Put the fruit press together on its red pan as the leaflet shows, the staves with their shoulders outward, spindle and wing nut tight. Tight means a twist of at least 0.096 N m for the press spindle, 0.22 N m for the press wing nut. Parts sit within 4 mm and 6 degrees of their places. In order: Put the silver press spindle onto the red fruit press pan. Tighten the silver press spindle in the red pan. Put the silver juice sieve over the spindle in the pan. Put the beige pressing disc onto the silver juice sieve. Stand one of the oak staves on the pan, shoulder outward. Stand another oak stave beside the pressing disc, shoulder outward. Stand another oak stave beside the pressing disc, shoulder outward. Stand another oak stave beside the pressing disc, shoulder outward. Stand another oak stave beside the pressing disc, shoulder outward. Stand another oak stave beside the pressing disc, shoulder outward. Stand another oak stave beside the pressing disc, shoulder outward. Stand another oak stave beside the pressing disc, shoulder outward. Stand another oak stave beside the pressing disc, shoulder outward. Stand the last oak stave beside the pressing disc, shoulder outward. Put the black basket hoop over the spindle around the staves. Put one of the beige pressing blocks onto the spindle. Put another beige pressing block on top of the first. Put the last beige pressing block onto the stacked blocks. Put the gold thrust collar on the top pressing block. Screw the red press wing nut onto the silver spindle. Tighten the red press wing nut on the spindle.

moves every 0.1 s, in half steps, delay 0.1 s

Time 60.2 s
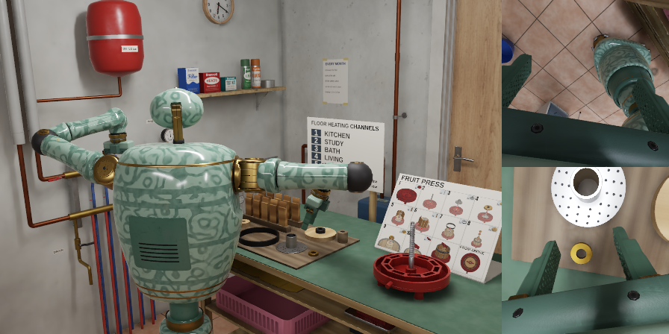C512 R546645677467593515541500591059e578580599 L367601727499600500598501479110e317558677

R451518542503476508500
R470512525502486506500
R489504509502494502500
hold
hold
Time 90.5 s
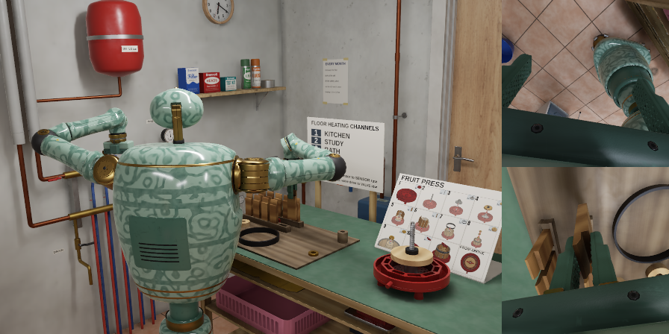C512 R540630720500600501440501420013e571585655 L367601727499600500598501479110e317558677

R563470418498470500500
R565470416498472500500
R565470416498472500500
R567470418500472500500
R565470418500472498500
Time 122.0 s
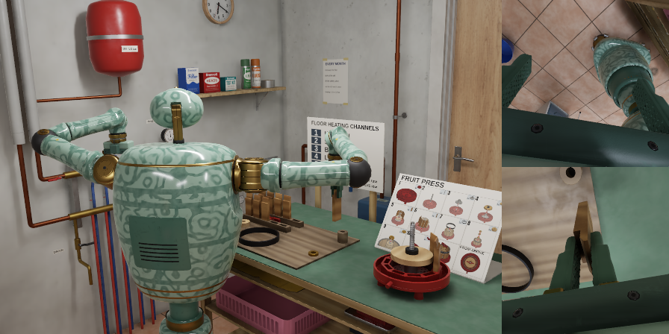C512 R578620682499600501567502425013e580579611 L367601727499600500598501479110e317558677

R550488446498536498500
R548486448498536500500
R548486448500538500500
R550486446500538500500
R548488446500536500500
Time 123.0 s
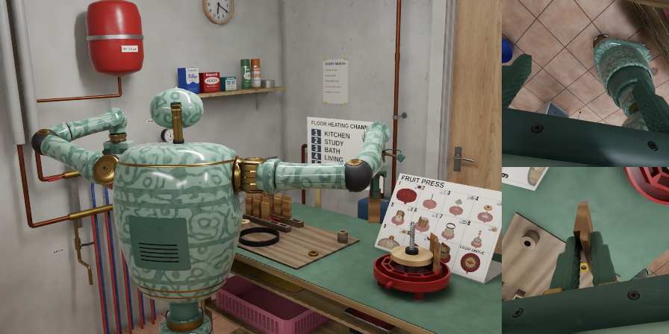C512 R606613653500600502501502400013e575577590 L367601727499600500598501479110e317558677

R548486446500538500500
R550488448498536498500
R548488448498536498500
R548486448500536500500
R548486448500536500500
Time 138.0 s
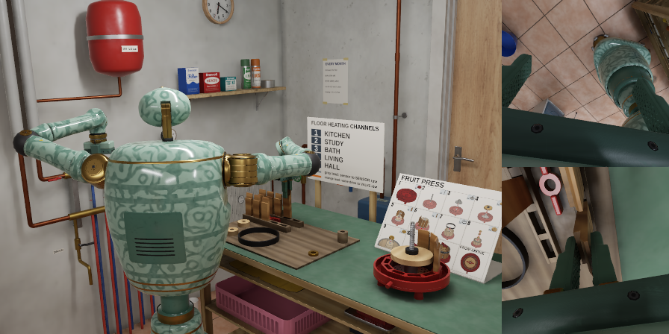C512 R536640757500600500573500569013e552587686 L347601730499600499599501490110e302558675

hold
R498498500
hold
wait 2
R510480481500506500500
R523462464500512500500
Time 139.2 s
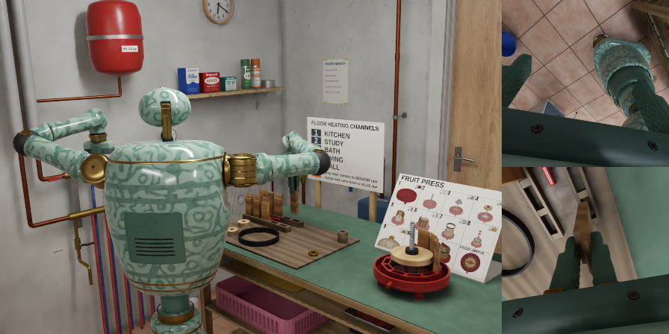C512 R543632745500600501585500553013e560584675 L347601729499600500599501490110e302558675

R538486447500538500500
R545484436500538500500
R546484432500536500500
R546484430500536500500
R548484430498536502500
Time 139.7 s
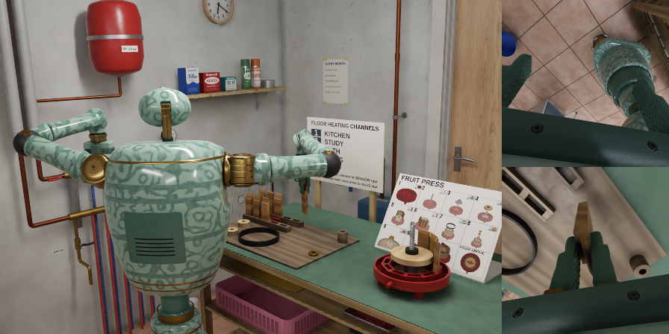C512 R554629731500600501598500520013e567583660 L347601729499600500599501490110e302558675

R548484432498536502500
R548484432500536500500
R548484430500536500500
R546484430500536500500
R548482432500538500500
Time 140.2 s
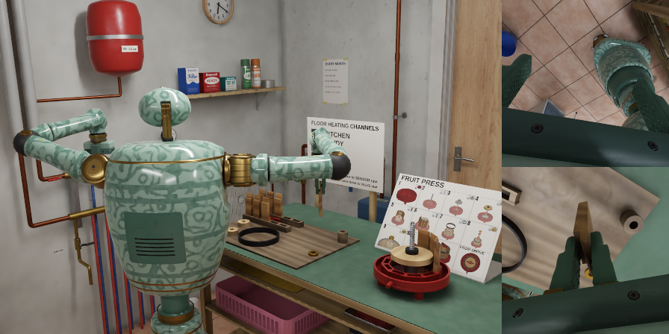C512 R567625711500600501599501485013e571580640 L347601730499600499599501490110e302558675

R548482432498536500500
R546484432498536500500
R548484430500538500500
R548484430500536500500
R548484430500536500500
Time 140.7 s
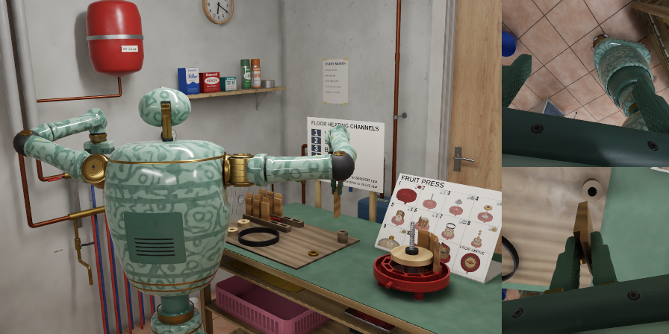C512 R581620692500600501587501451013e569576621 L347601730499600499599501490110e302558675

R548484432500536500500
R548484432500536500500
R546484432498536500500e484496457
R546484430498538500500e485498461
R546484432500536500500e485496465
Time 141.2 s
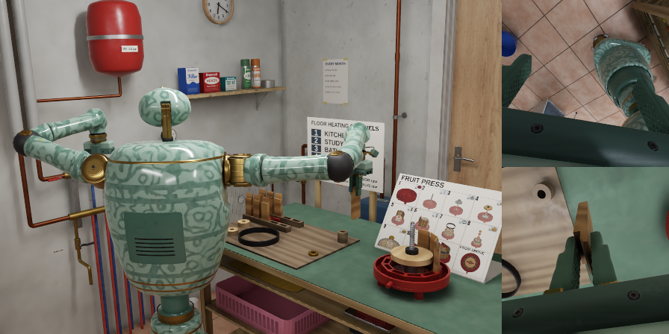C512 R594616673500600501564501423013e565574608 L347601729499600500599501490110e302558675

R546484432500536500500
R546484432500536500500
R548484430500536500500
R548484432500536500500
R546484432498536498500
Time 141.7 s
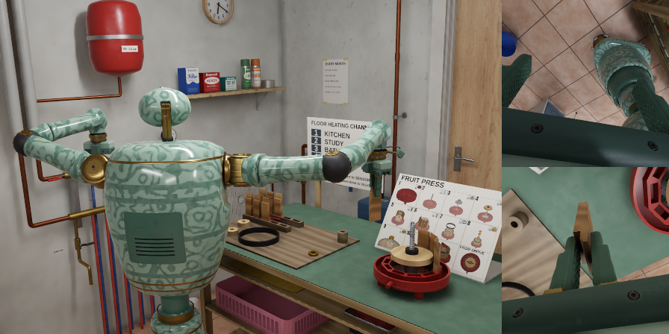C512 R607611654500600502534502406013e562572600 L347601729499600500599501490110e302558675

R546484432498536498500e495494492
R546484432500538500500
R548484430500538500500
R547484434500534498500
R536488447500528498500
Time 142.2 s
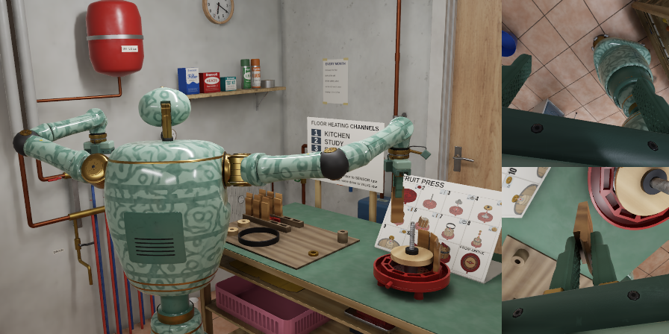C512 R621607635500600502498502400013e560569598 L347601729499600500599501490110e302558675

R527492460498522500500
R514496479498512500500
R506498496
hold
hold
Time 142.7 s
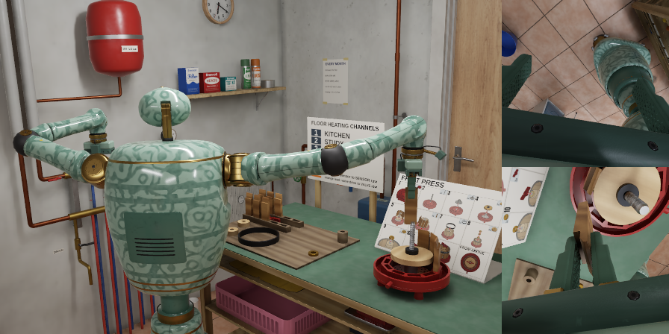C512 R627605626501600501481501402013e561567600 L347601729499600500599501490110e302558675

hold
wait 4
R500532498
R499564494500500502500
R499576494e503546490
R500574498e499546490
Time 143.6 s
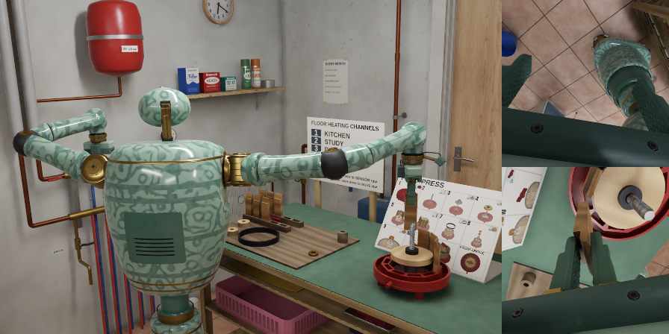C512 R627612626500600501481501402013e561570599 L347601730499600500599501490110e302558675

R500572500e497540492
R500566498e498536494
R500540498
hold
hold
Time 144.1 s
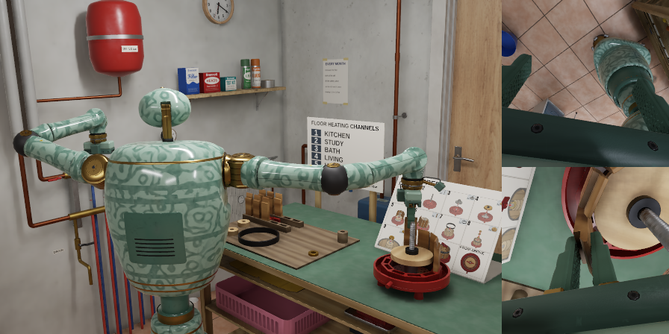C512 R627630625500600502481502402013e561581597 L347601729499600500599501490110e302558675

R500498500498500500500
hold
R500500500
R498504498
R496506498500502500500
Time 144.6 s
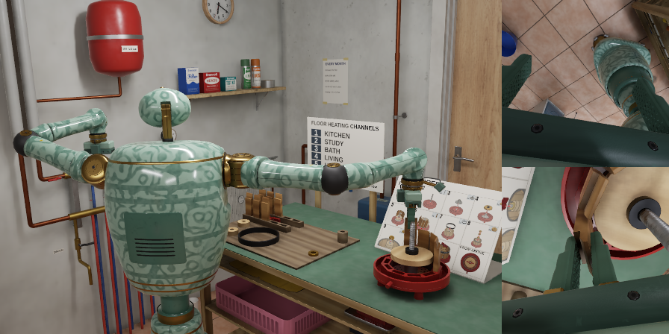C512 R627631625500600501481501402013e561581597 L347601730499600500599501490110e302558675

R498508500
R498510500
R498510500
R500510498
R500510498
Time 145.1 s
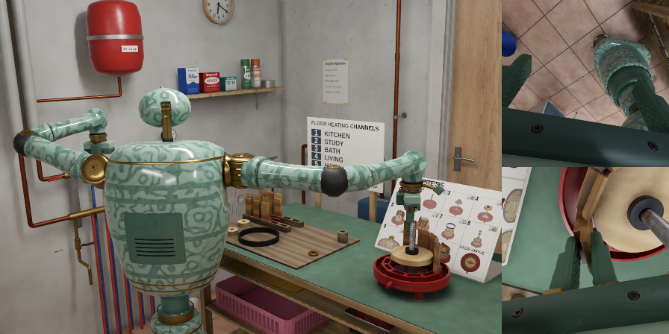C512 R627633625499600501481501402013e561582597 L347601730499600500599501490110e302558675

R500510500
R500508500498500500500
R500508500
R500510498
R500510498
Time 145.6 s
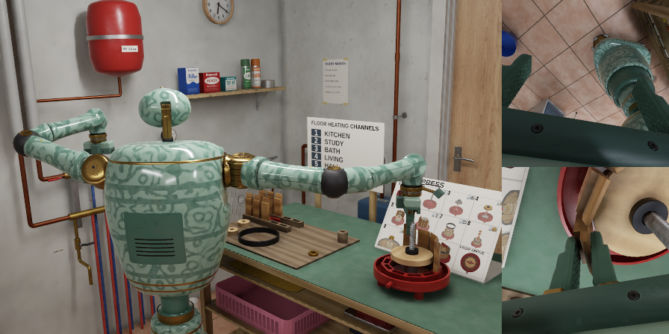C512 R627636625499600500481500402013e561583597 L347601730499600500599501490110e302558675

R500510498
R500510498
R500510498
R500508498
R500504498
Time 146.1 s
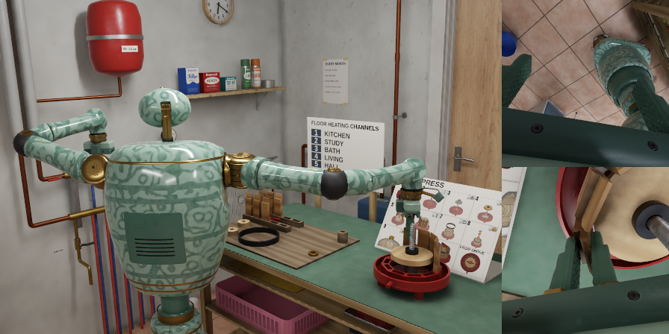C512 R626639625499600501481501402013e560584597 L347601730499600500599501490110e302558675

hold
hold
R502502498500500500515
hold
hold
hold
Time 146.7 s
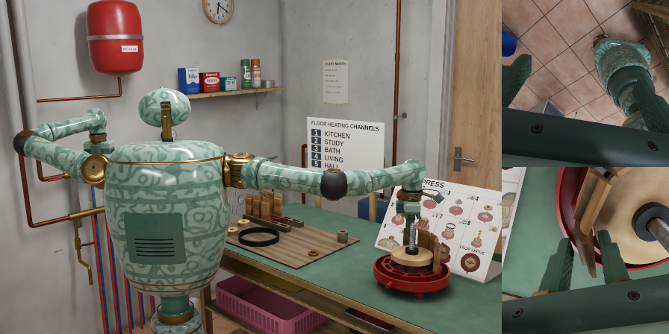C512 R627640625500600501481501402028e560585597 L347601729499600500599501490110e302558675

R498488500
R498472500
R498454502
R495440506500502502500e500478502
R478446526500504502500
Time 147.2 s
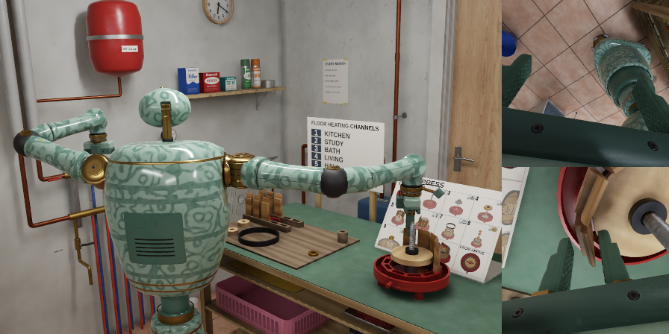C512 R626634625500600501481501402028e560582596 L347601729499600500599501490110e302558675

R452468554500506500500
R436486572500510500500
R432496576500514500500
R429504580500514502500e500518500
R429506580500512502500e505520508
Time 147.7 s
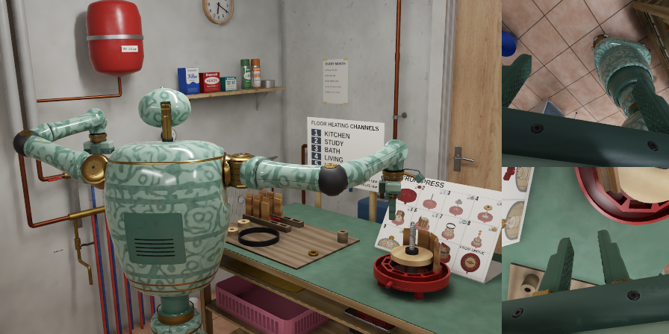C512 R614626640500600500473500404028e559580594 L347601729499600500599501490110e302558675

R430506578500512502500e507520513
R429508580500512502500e512516521
R429506580500510502500e517516531
R430506580502510500500
R429506580502512500500
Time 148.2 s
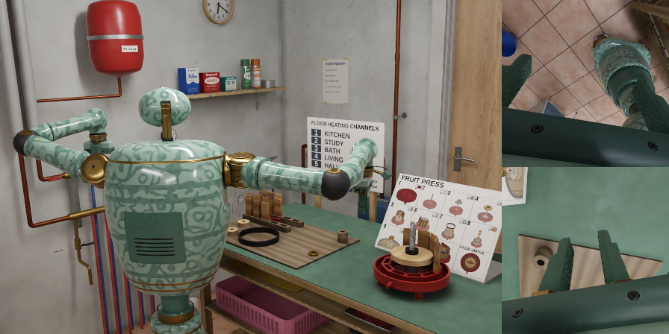C512 R594628661500600499463499407028e561585599 L347601730499600500599501490110e302558675

R428506578500512502500
R428506578500510502500
R430506578502510502500
R429506580502510502500
R429506580502510500500
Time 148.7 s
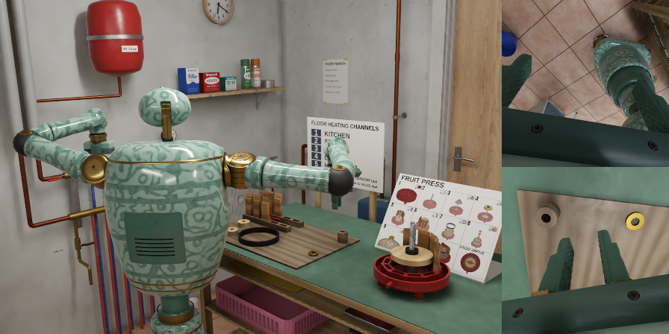C512 R574630683500600500453500412028e567586612 L347601730499600500599501490110e302558675

R429506580500510500500
R429506580500510502500
R428506578502512502500
R428506578502512502500
R429504580502510502500e494470595
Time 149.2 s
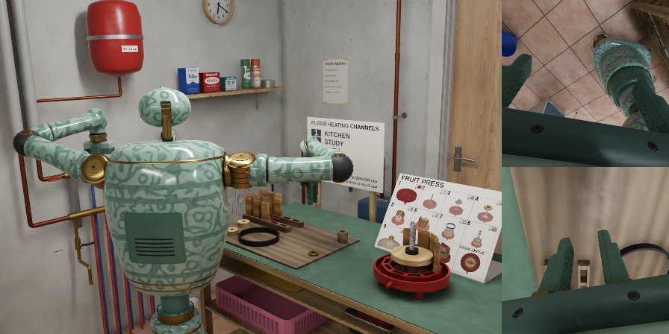C512 R555632705500600499444499417028e571580635 L347601730499600500599501490110e302558675

R429504580502510500500e486472596
R428506578502510500500e480476596
R429508580502510502500e472482593
R429504580502512502500
R428504578502512500500
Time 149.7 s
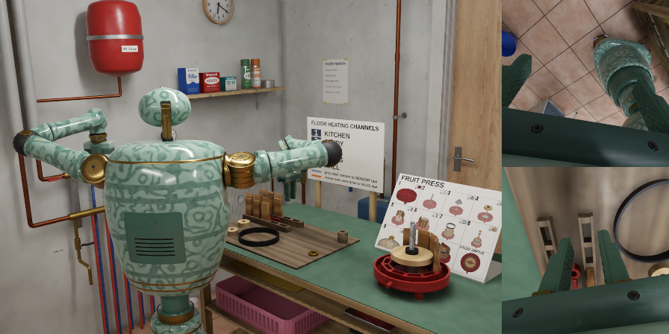C512 R535634727500600499436499423028e566573662 L347601730499600500599501490110e302558675

R426506578502510500500
R428506578502510502500
R436504572502510502500
R450504554502508500500
R467502535
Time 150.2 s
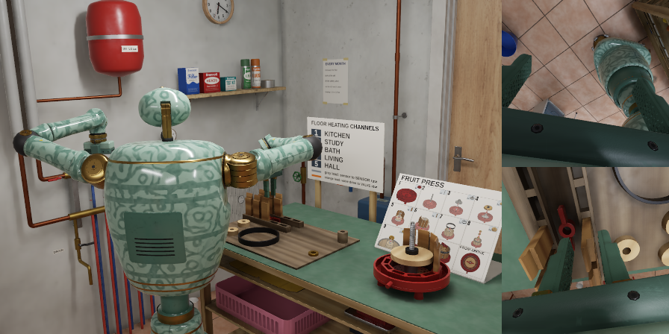C512 R516636748500600499429499430028e552572686 L347601730499600500599501490110e302558675

R487500515
hold
hold
hold
R502520500500502500500
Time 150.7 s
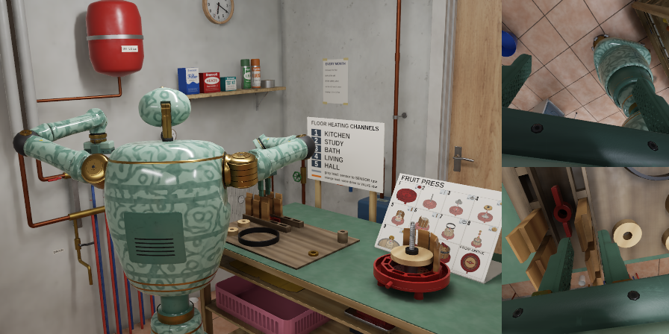C512 R512636752500600500427500431028e548573690 L347601730499600500599501490110e302558675

R504542500
R504550500
R502544500
R500526500
R500508500502500500500
